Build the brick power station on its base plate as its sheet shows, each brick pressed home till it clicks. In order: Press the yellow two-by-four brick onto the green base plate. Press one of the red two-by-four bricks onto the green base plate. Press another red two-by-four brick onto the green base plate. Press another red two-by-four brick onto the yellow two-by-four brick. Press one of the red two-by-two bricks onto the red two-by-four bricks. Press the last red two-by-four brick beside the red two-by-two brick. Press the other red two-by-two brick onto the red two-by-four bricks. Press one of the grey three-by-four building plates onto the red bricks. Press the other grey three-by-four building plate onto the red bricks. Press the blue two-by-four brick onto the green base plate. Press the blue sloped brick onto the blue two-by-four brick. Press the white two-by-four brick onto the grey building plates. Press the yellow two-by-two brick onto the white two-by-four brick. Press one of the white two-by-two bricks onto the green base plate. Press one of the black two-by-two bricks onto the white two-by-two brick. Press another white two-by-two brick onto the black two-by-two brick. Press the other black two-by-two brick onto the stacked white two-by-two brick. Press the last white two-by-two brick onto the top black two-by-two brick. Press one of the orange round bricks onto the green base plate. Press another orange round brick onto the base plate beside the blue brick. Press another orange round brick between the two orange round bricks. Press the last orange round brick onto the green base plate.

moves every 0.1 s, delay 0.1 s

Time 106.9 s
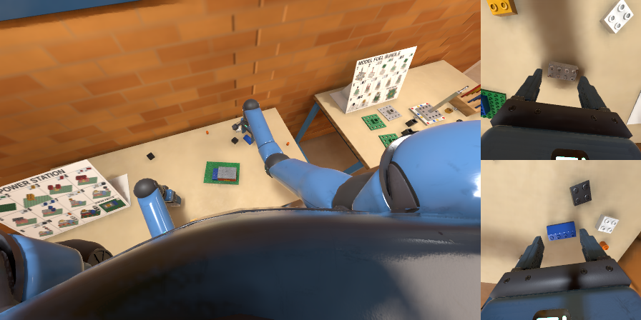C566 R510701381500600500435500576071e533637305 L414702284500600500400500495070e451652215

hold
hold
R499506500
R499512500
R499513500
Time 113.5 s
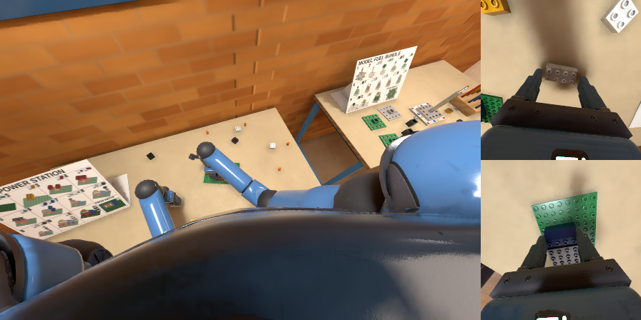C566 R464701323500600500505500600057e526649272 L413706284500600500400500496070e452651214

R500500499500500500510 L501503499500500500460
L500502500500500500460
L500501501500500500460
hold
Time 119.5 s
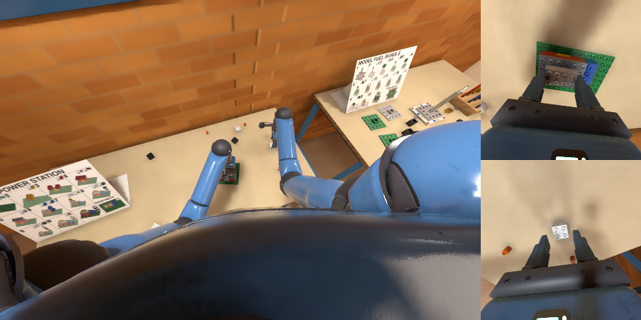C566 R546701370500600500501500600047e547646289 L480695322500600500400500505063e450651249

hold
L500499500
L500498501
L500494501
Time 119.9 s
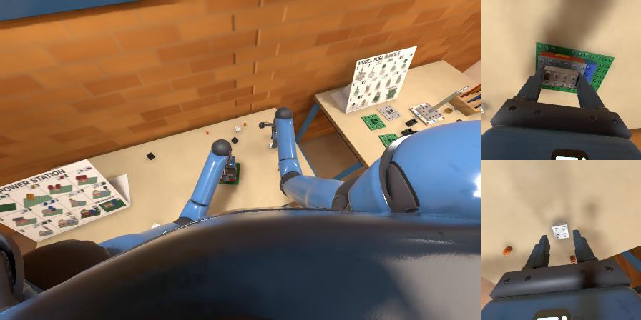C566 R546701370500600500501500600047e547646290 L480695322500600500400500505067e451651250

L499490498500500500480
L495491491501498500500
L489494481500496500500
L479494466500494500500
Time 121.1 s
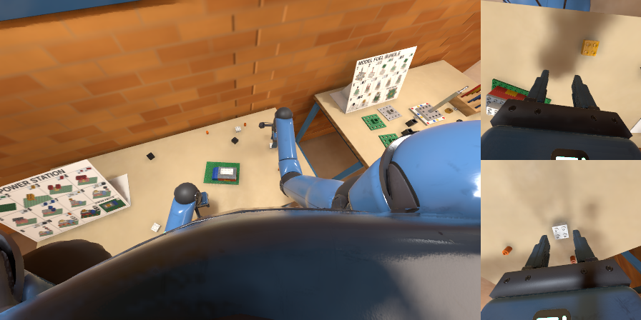C566 R546701370500600500501500600047e547646290 L452694275500600500403501475047e437648201

L480513465499494501500
L486513478499496501500
L492513489500497500500
L497509495
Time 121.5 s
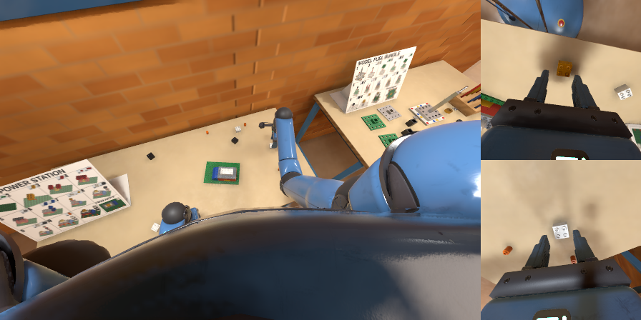C566 R546701370500600500501500600047e547646290 L444700262501600500406501466047e442640182

L499504498
hold
hold
hold
L499512500
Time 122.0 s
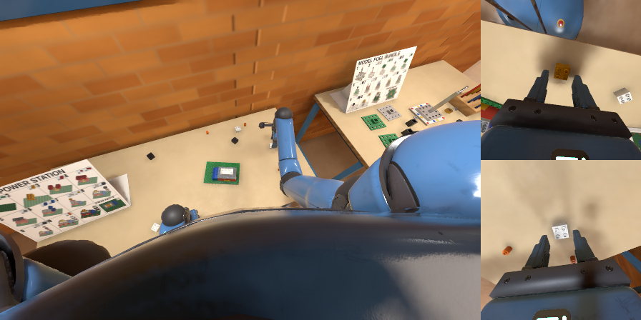C566 R546701370500600500501500600047e547646290 L443702262501600500406500466047e443639182

L497524500500501500500
L498521500
L499513500
L500507500
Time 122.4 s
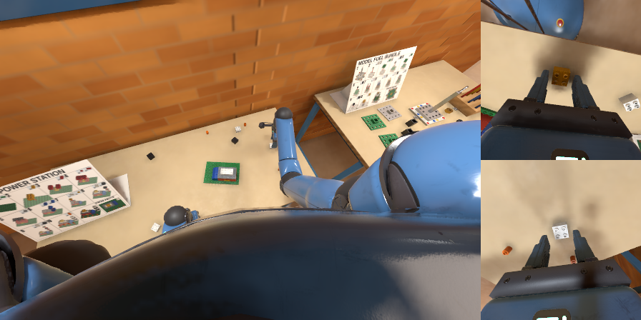C566 R546701370500600500501500600047e547646290 L443709262501600500406500466047e444640183

L500504500500500500460
L500502500500500500460
L500500500500500500460
L500499500500500500460
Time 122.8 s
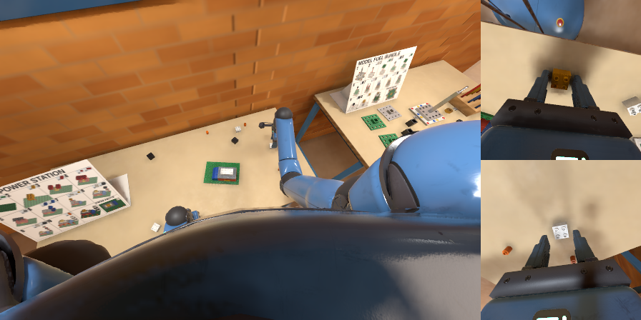C566 R546701370500600500501500600047e547646290 L443711262501600500406500466040e444640183

hold
hold
L500499499
L500492499
L501484501
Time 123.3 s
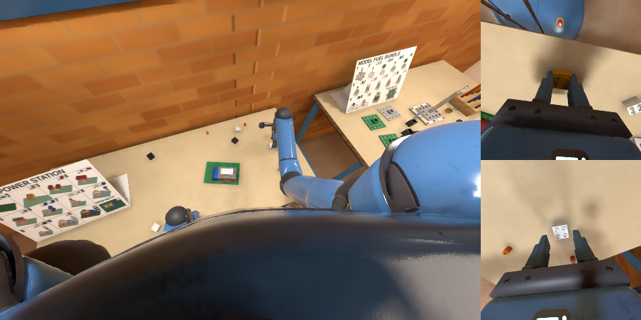C566 R546701370500600500501500600047e547646290 L443711262501600500406500466031e444640183

L506480509500502500500
L512478519500504500500
L520476534500506500500
L529475547500508500500
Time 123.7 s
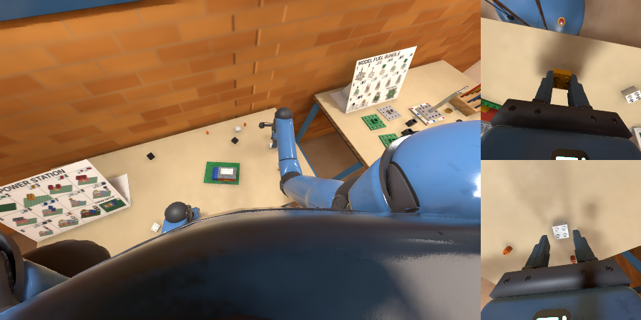C566 R546701370500600500501500600047e547646290 L446701268500600500405500470031e438644191

L533476553499510500500
L533477553499510500500
L533480553500510500500
L533485552500510499500
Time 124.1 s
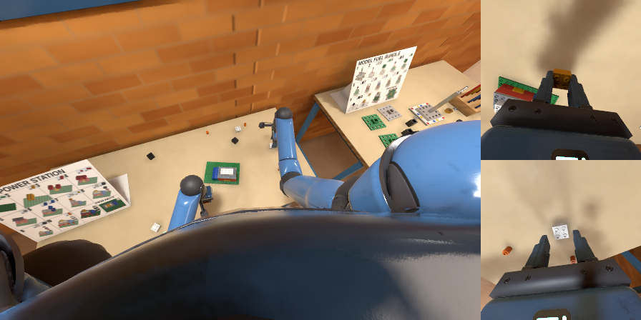C566 R546701370500600500501500600047e547646289 L460691291499600500401499485031e440653220

L532491552500509499500
L531496551501509500500
L527499544501508500500
L521499534501507499500
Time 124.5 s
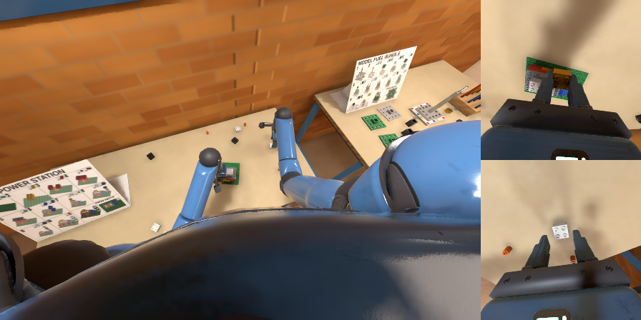C566 R546701370500600500501500600047e547646290 L473688311499600499400499498031e446653240

L514498522501504499500
L507498511500502500500
L503502504500501500500
L501507501
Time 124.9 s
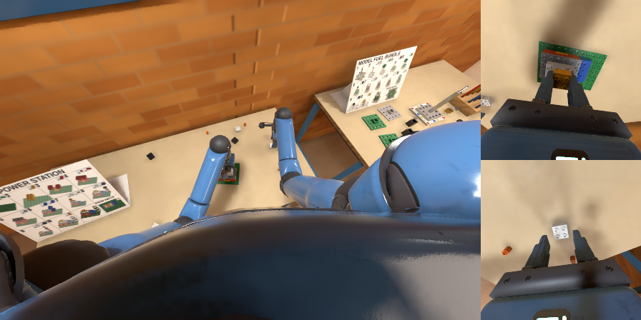C566 R546701370500600500501500600047e547646289 L479687322500600499400500505031e451651251

L500509500
L499508500
L499506500
L500504500
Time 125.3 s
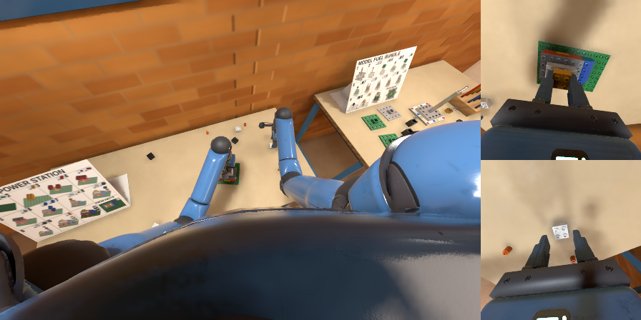C566 R546701370500600500501500600047e547646290 L480691322500600500400500505031e451651250

hold
L500501499
hold
hold
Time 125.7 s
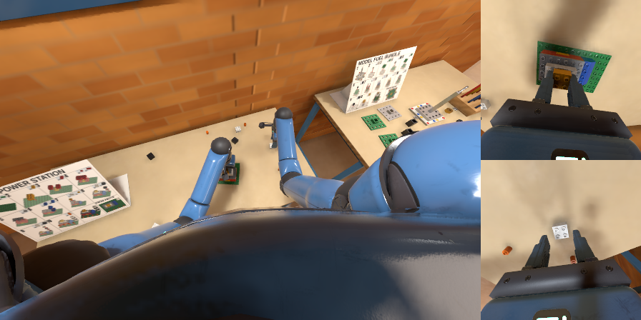C566 R546701370500600500501500600047e547646290 L480692322500600500400500505031e451651250

hold
L501500501
L501500501500501500500
L501500500
L501501500
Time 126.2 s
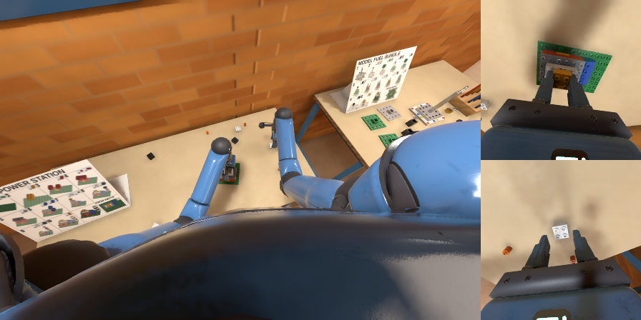C566 R546701370500600500501500600047e547646290 L480692322500600500400500505031e451651250

L500502500
hold
L499501500
hold
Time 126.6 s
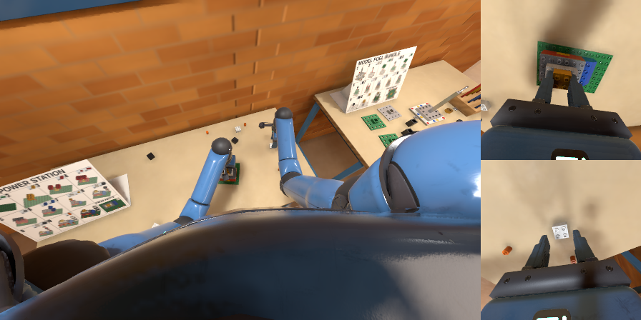C566 R546701370500600500501500600047e547646290 L480693323500600500400500506031e451651250

L500501500
L501502500
L501504500
L500507499
L500509499
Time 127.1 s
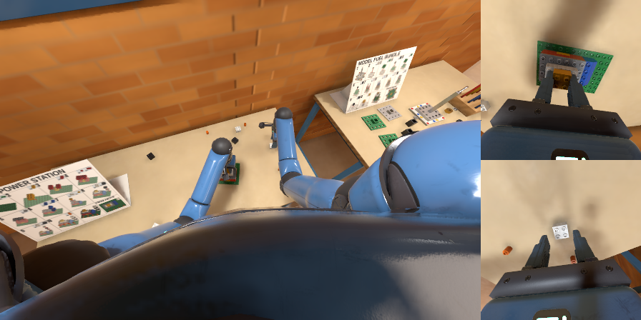C566 R546701370500600500501500600047e547646290 L480693323500600500400500506031e451651251

L500509499
L500508499
hold
hold
R499513501 L500504499
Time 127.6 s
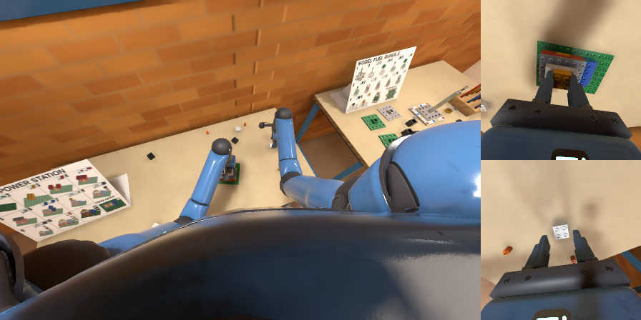C566 R546701370500600500501500600047e547646290 L480694323500600500400500506031e451651251

R499524501 L500500499
R500521500500499500500
R500512500
R500506499
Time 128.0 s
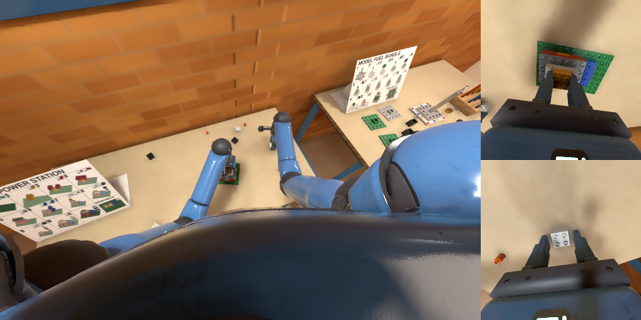C566 R545709369500600500500500600047e547646289 L480694322500600500400500506031e451651250

R500503499500500500460 L500499500500500500510
R500502500500500500460
R500501500500500500460
R500500500500500500462
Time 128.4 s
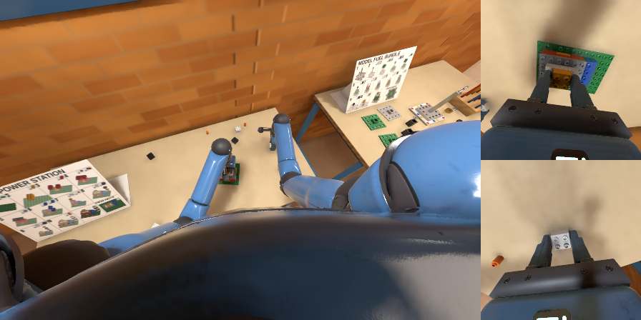C566 R545711370500600500500500600031e547646290 L480693322500600500400500506041e451651250

hold
hold
L500499500
L500492500
L500485500
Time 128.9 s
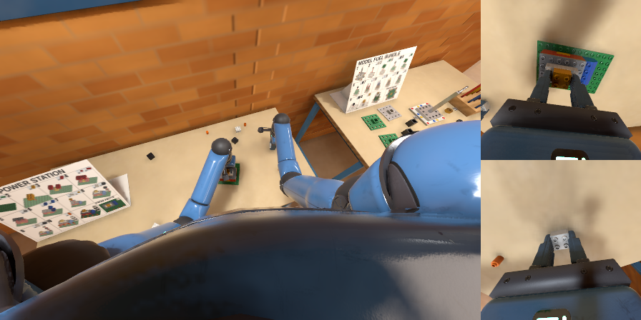C566 R545711370500600500500500600030e547646290 L480693323500600500400500506041e451651250

L500485500
R500498500 L499490500500500500497
R500492500 L491494502500498500497
R498485499 L480496504500496500497
